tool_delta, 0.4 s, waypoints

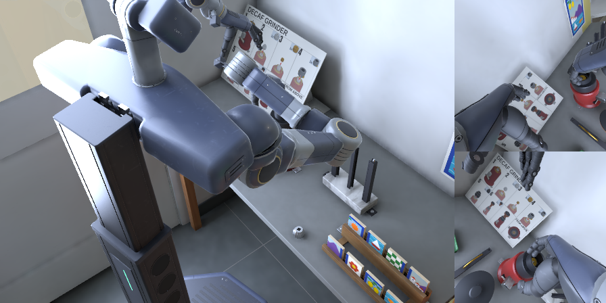R 34 975 1120, -1 100 0, 64 1 77, 59, tips 15 10 124, 24 83 125, 6 84 125, -10 40 66, -22 39 60. L -29 887 1281, 0 100 0, -97 0 -26, 96, tips 15 12 123, 21 -106 124, 4 -106 125, -13 -107 122, -28 -104 102. Base. Camera 1981, -6 72 69, 100 8 0

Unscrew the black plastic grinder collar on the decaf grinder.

R468538496500500570501t500500500i500500500m500500499r500500500l501500499 L500500500 B500500500
